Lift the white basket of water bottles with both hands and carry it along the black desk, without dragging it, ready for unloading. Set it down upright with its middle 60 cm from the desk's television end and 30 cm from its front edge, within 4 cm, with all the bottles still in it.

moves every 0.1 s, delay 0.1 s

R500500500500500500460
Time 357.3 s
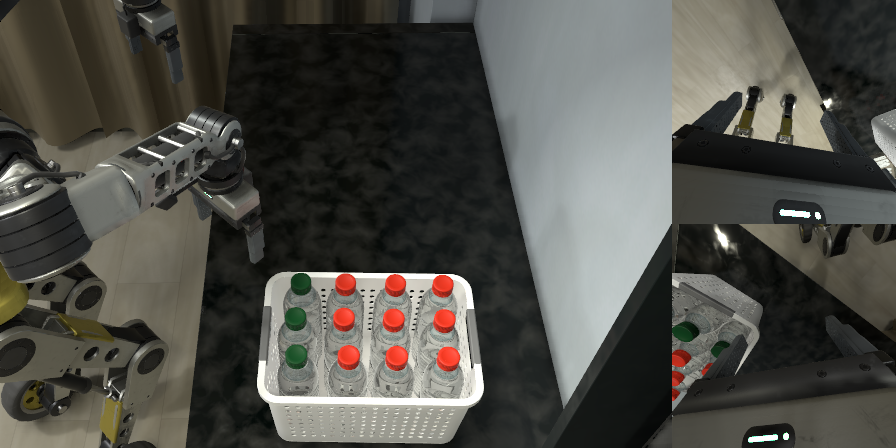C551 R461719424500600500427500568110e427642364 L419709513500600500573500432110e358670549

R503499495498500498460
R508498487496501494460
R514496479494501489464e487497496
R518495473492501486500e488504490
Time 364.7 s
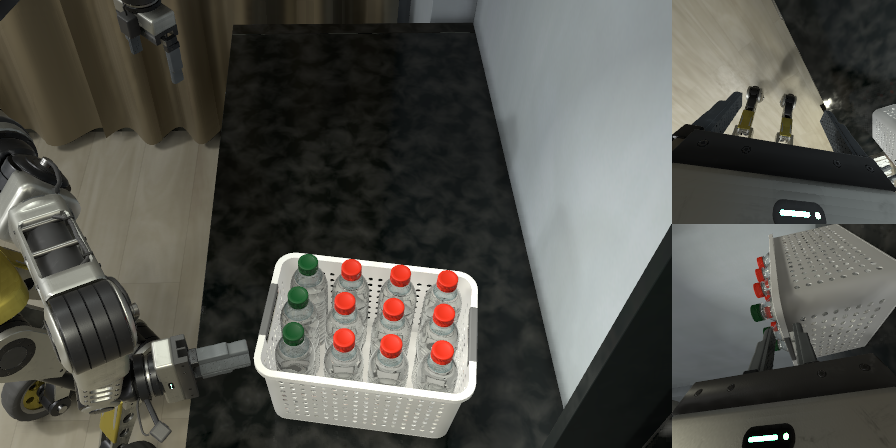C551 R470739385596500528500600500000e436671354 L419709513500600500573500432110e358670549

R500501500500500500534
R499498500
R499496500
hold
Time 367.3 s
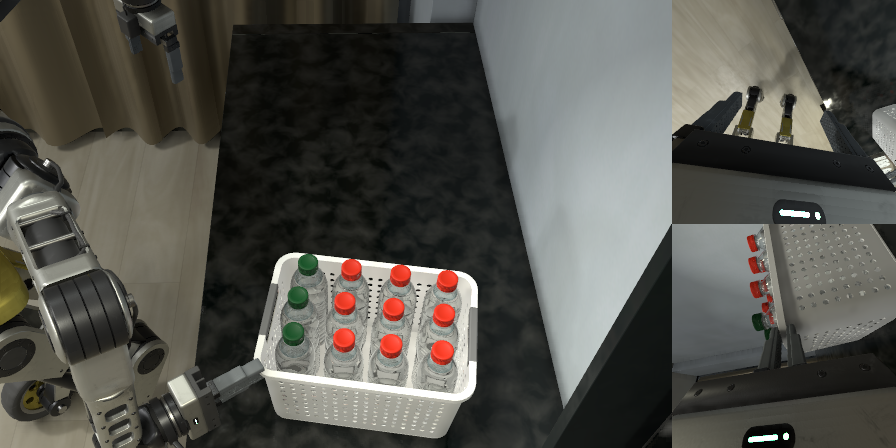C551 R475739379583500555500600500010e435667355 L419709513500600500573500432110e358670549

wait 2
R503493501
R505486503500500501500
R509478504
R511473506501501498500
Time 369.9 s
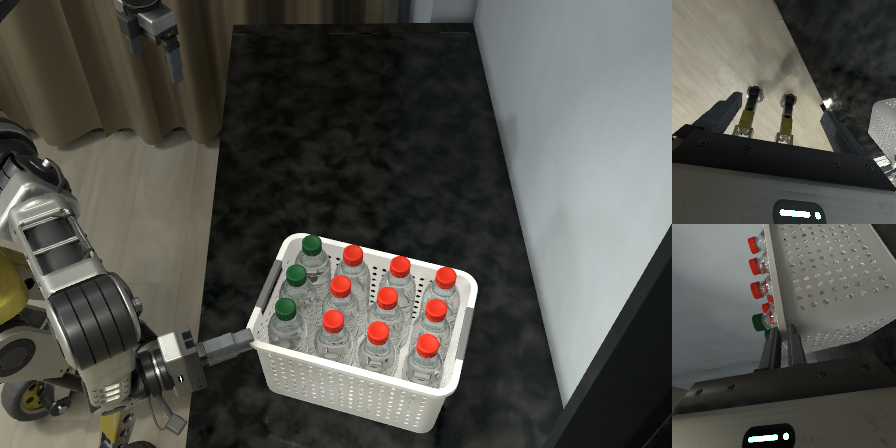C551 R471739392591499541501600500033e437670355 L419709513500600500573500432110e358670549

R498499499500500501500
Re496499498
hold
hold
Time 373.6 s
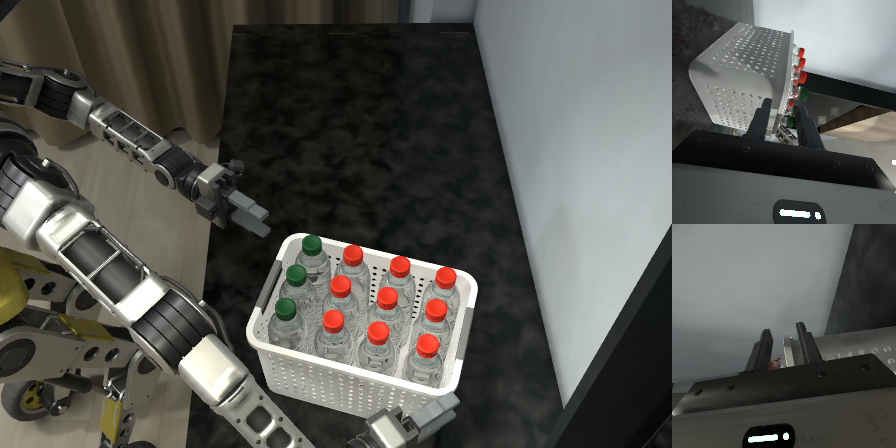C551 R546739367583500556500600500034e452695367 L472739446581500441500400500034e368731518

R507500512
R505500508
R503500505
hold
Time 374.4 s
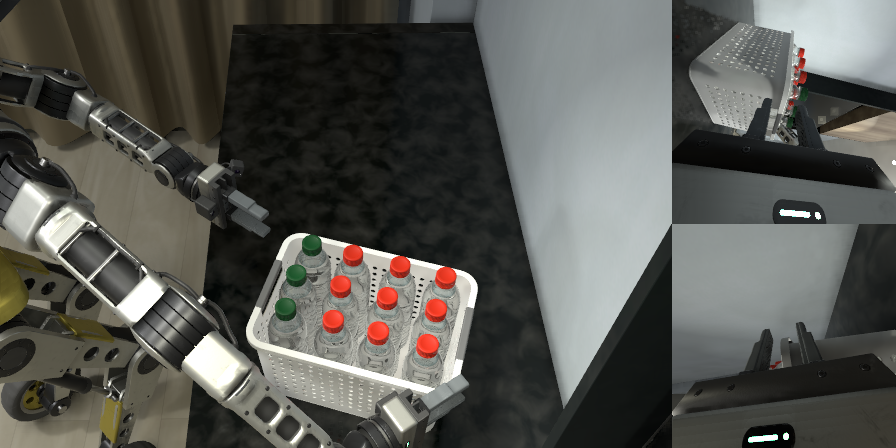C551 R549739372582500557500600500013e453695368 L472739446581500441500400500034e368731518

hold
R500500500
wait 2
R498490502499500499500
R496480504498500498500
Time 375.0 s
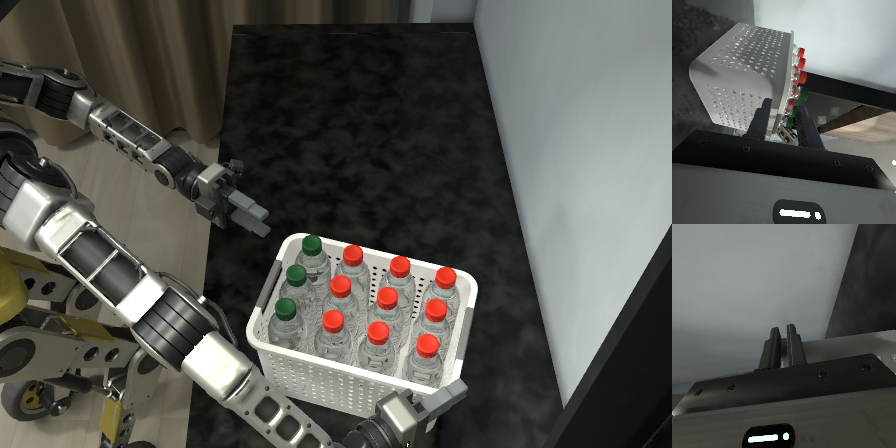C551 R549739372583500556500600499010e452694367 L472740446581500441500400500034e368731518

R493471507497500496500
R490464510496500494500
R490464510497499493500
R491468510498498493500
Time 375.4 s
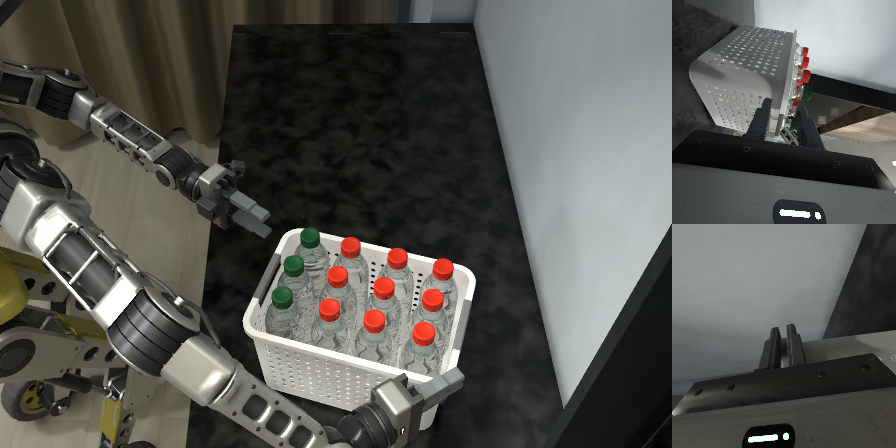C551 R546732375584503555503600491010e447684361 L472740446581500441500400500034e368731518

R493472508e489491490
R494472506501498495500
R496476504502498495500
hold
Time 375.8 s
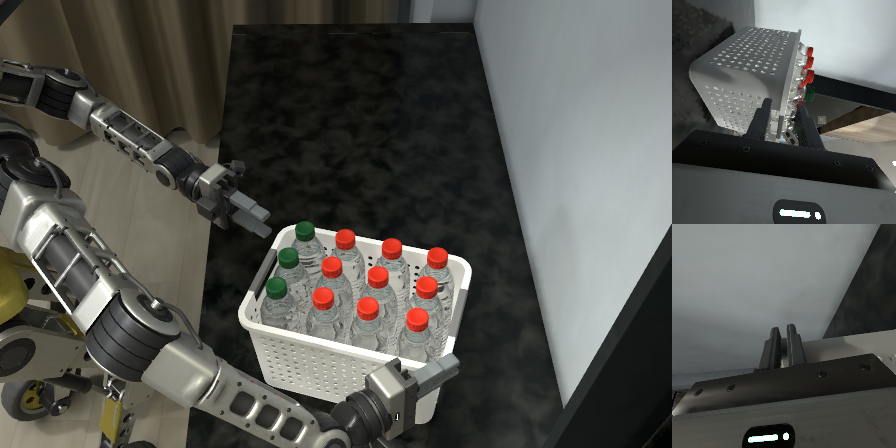C551 R545728377583502555505599488010e443681358 L472740446581500441500400500034e368730518

hold
hold
L508499498500501500500
L517499495500502500500
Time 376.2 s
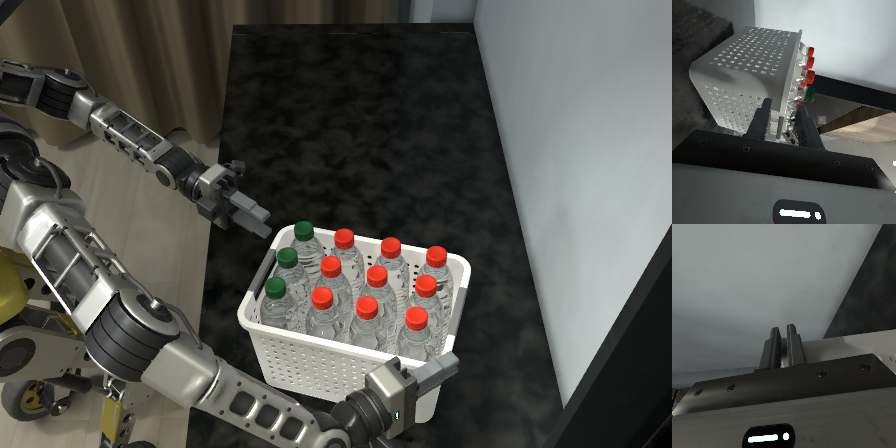C551 R544728377583502556506599488010e443681358 L474740446580501440501400500034e370728518

L517498493500502499500
L511498493
L506498494
L503498497
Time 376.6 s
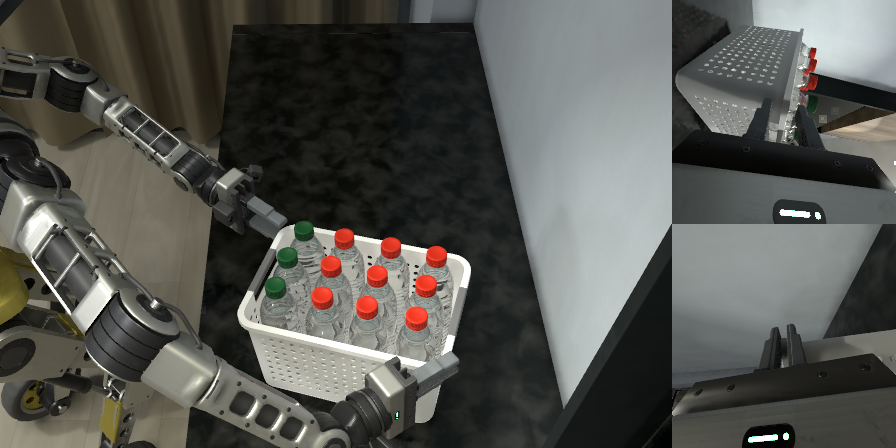C551 R545728377583502556506599488010e443681358 L480740442579500439500400500034e377720512

hold
L498498500
L497499500500500500466
hold
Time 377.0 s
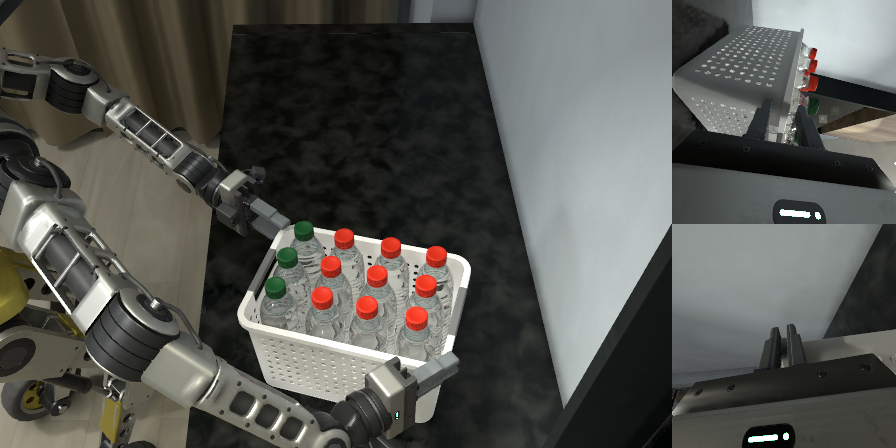C551 R545728377583502556506599488010e443681358 L481740442579501439500400500017e378719512

L498498501
hold
hold
hold
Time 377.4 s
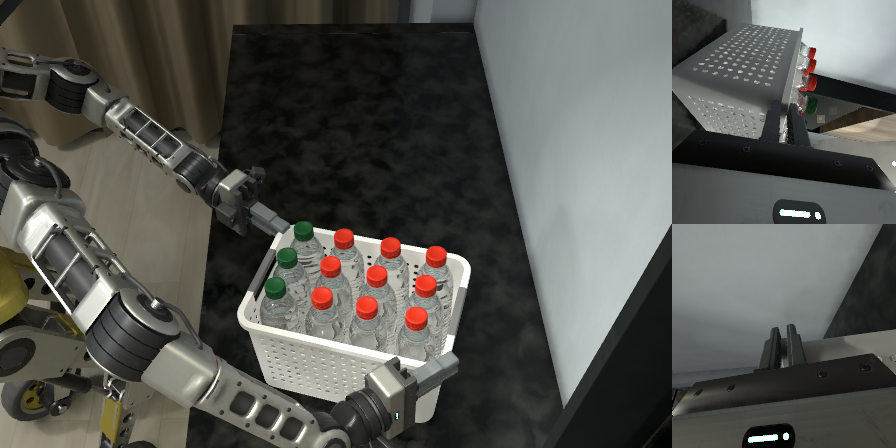C551 R545728377583502556506599488010e443681358 L481739442579500439500400501011e378719512

R498481500503499498500 L498494501
R499480500505500499500 L498485501
R500478500507500500500 L499471501
R499475499508501501500 L498456500
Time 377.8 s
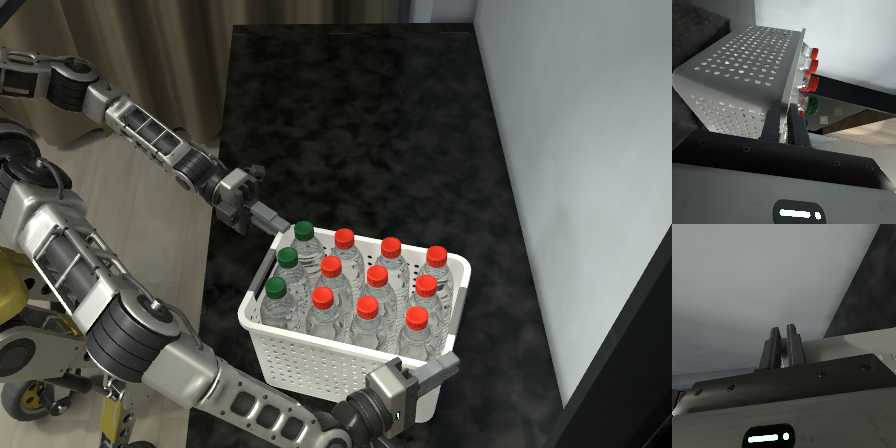C551 R545728377583503556503600492010e443681358 L481739442579505439505400498012e378719514

R498473498508501501500 L497446499
R497476499507501501500 L496447497
L496464498
R498486502
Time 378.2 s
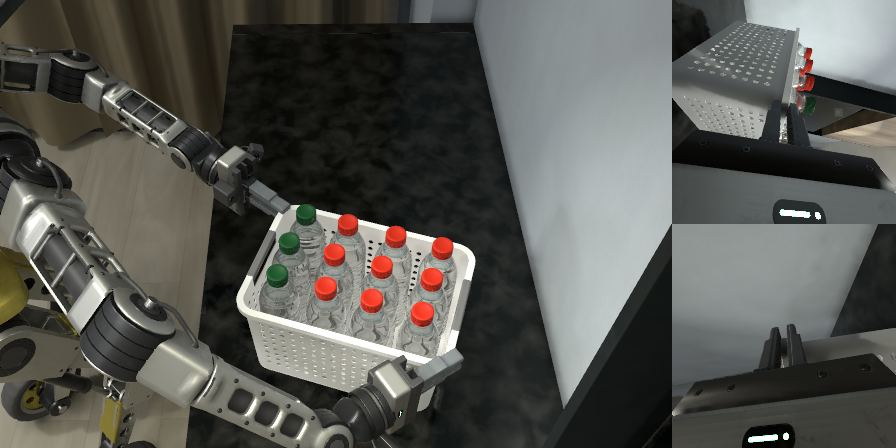C551 R546725376583503556498600498010e442679357 L482725442579505439504400497010e377717516

hold
hold
R497484509 L496484506
R498485519502500498500 L496484514497500496500
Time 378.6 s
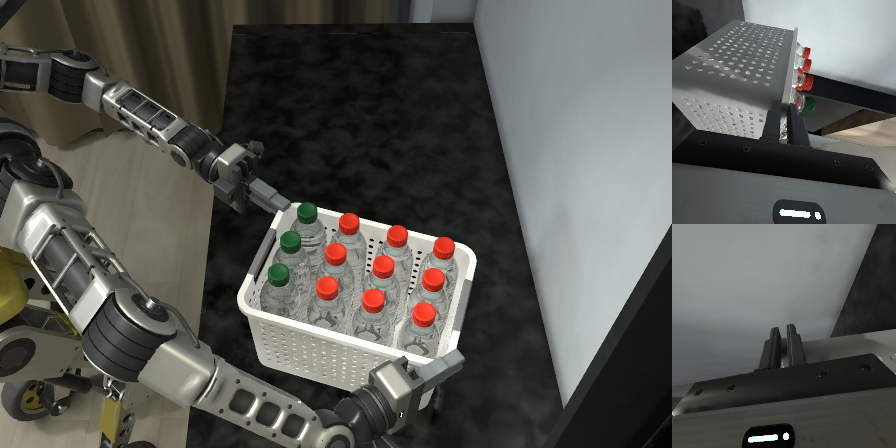C551 R546725377583503555498600498010e442679357 L482725443579505439504400498010e377717516

R498485530 L496484525497499495500
R499485537502499497500 L496484532
R500485546502498497500 L497485540498499495500
R500484553 L497484547498498495500
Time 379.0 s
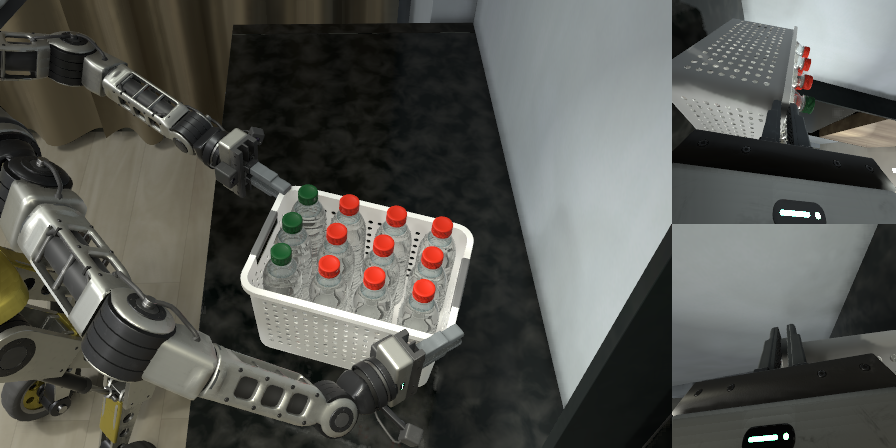C551 R547725391583503556498600498010e443679357 L482725455580504440504400498010e376710526

R500484557503497498500 L497484551
R500483557 L498484552498498496500
R500483556503497497500 L499484551498498496500
R500483556503497497500 L499485552498497495500
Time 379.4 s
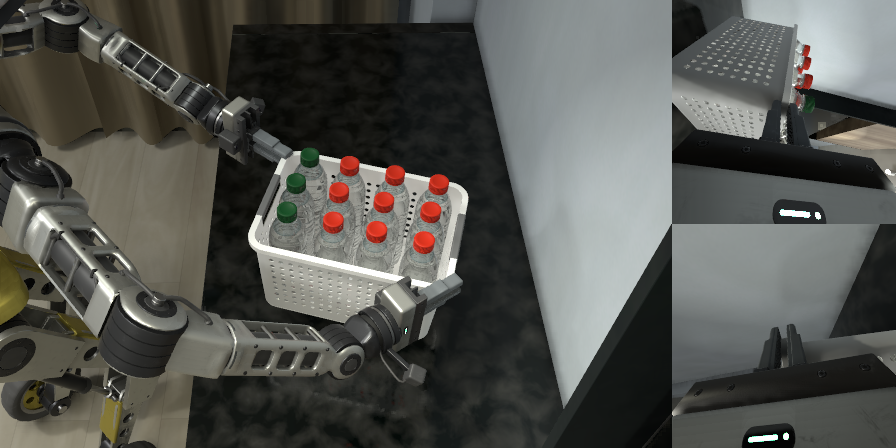C551 R549726414582503558498600498010e447683361 L481725476581505442505400499010e372699536

R499482557503497497500 L499484553
R499481557503496497500 L499484553499497495500
R499481557503496497500 L499483553499497495500
R498481555 L499483552498497495500
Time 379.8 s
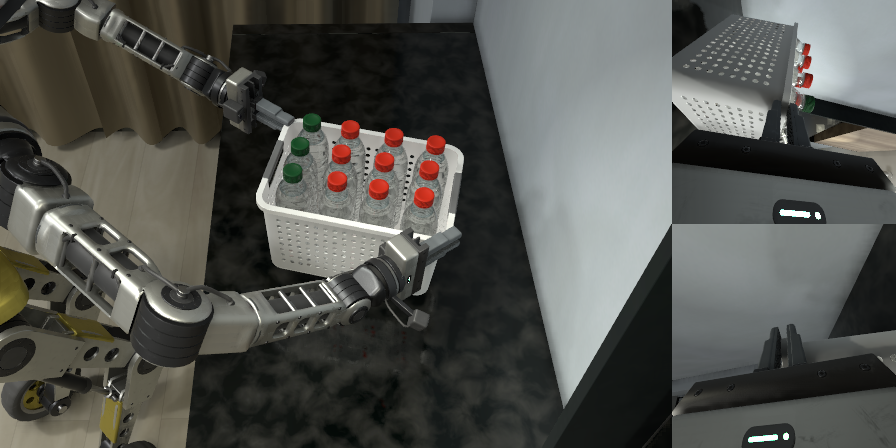C551 R551726438580503560498600498010e453689368 L481725497582504444504400499010e369694541

R498483549503497498500 L499485547498497496500
R497484541503496497500 L499487539499497496500
R497488531 L500492530499497495500
R496493523 L500496523
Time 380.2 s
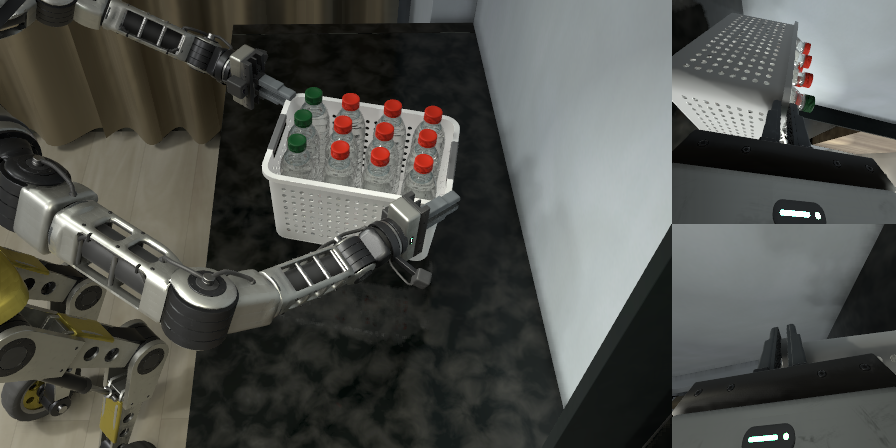C551 R552728454579503562498600498010e459694377 L481727513583504445504400499010e369694541

R495499513 L499502514
R494504506e504504508 L499505507
R495504502e503502507 L499506503
R495500503 L499503504
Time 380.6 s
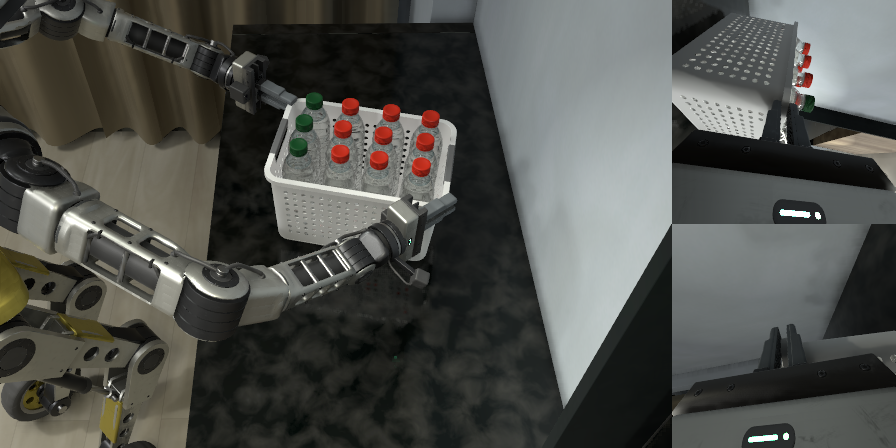C551 R552737457578503562498600498010e461698381 L481736515583504445504400499010e370701538

R495496503 L499498505
R496497503 L499497506
R497498503 L499496505
R497500502 L498499505
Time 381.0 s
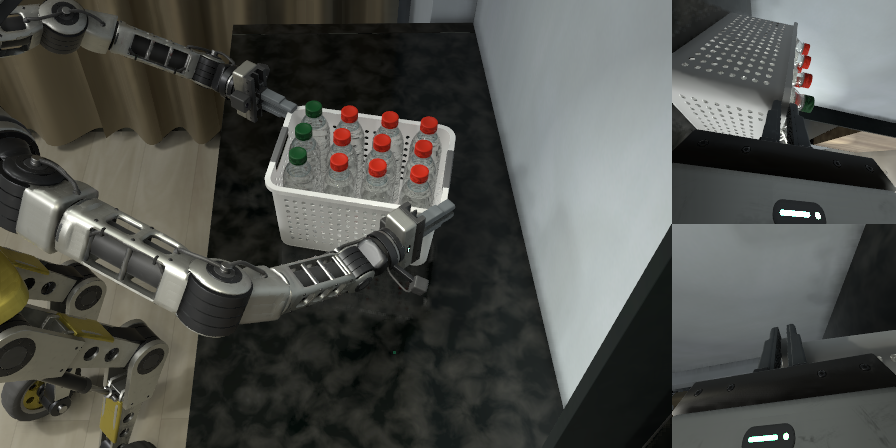C551 R551738457578500562500600500010e462699383 L481739516584501445501400499010e371704536

L498499505499498499500
R497501502
hold
hold
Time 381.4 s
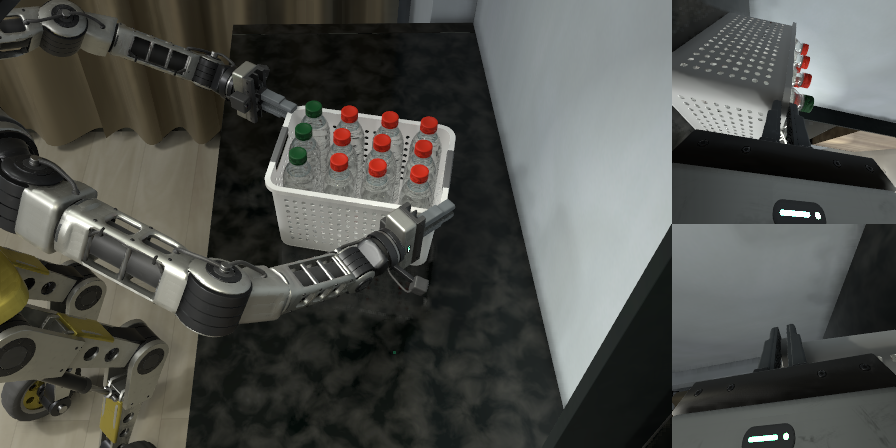C551 R551738457578500562500600500010e462700383 L481739516584500446500400500010e371705535

R497503502500499500524 L499502505500498500524
R497501502 L499501505
L499500505
R498502499 L497500506
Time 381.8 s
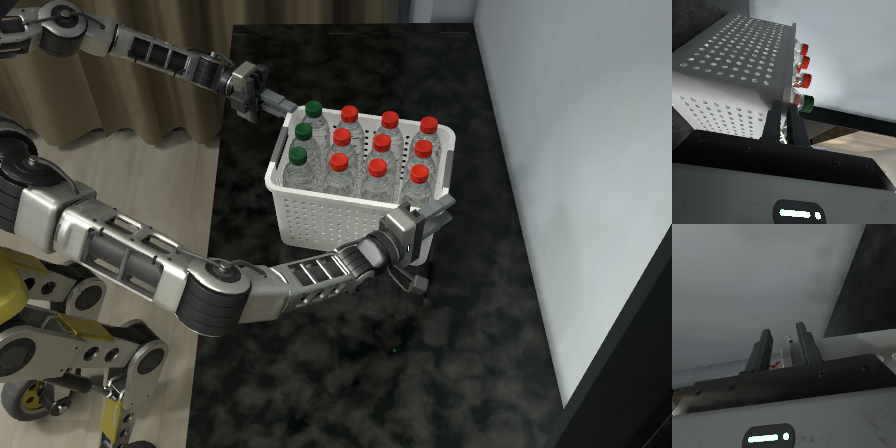C551 R551738457578499563500600500034e462700383 L481739516584500446500400500010e371705535

R495501491 L491501508
R492500481500499501500 L482500512
R491498471 L473502515
R493498465500499500538 L472501515500499500538
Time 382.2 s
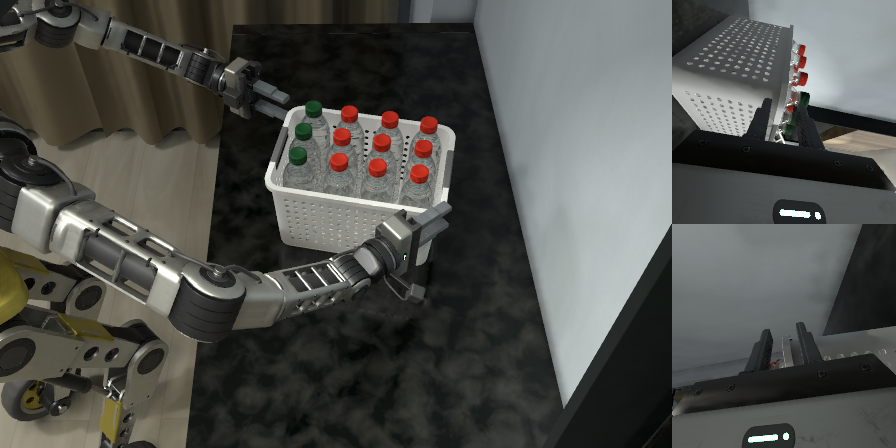C551 R548739450577500563500600500034e459697378 L474738520585500447500400500034e365703543

R495493462 L471496516e475488525
R497490463500500500540 L472492516500500501540e475485523
R500490468500500500539 L478491515500500501538e478488518
R502491476 L484492511e485491512
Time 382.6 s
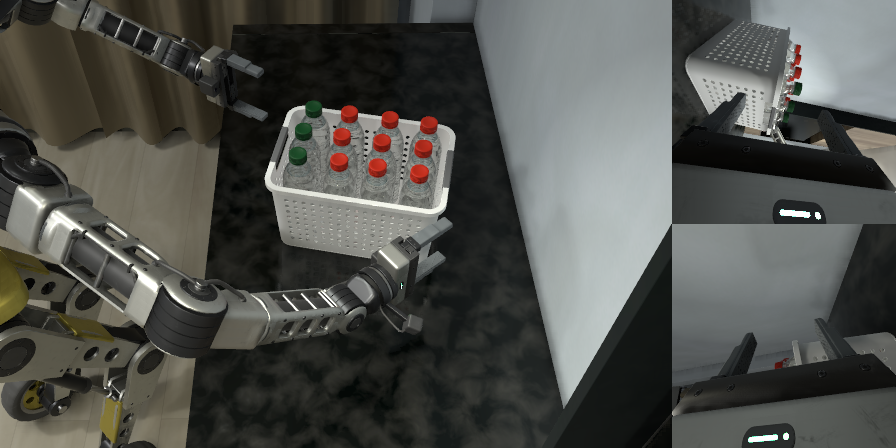C551 R547735434577500564500600500110e455692370 L463735527585500448500400500110e354698553

R502494486 L491494506
hold
hold
hold
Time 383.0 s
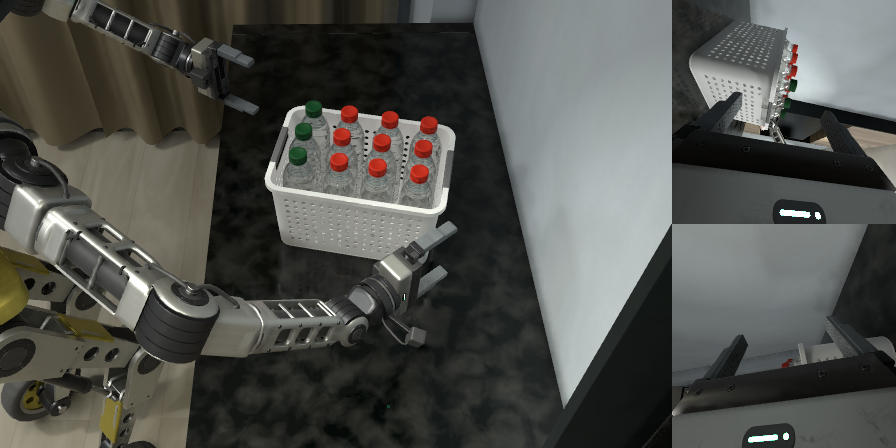C551 R548734431577500564500600500110e454691369 L460734528585500448500400500110e352696555

hold
hold
hold
hold
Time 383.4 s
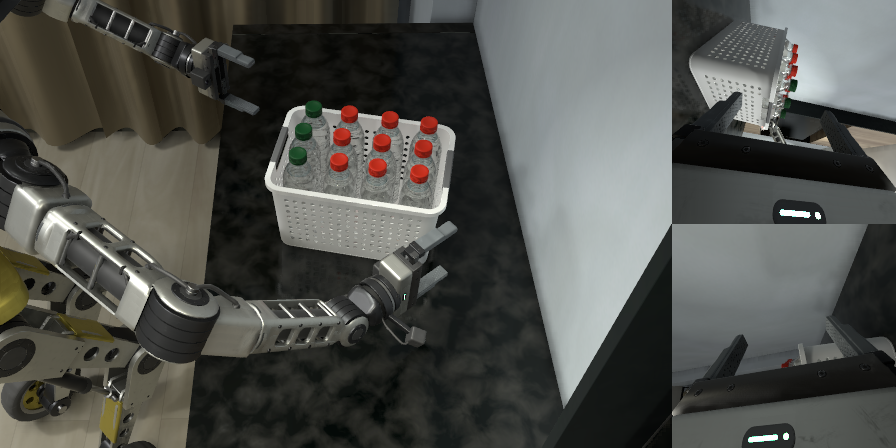C551 R548734431577500564500600500110e454691369 L460734528585500448500400500110e352696555

hold
hold
hold
hold
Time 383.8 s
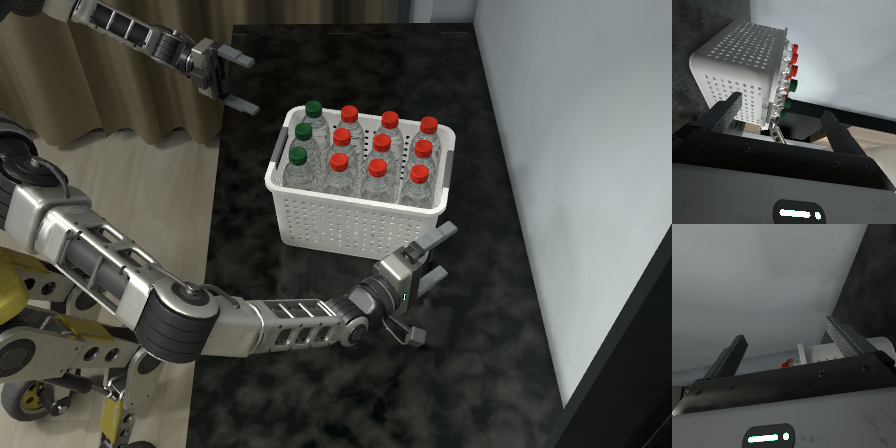C551 R548734431577500564500600500110e454691369 L460734528585500448500400500110e352696555

done
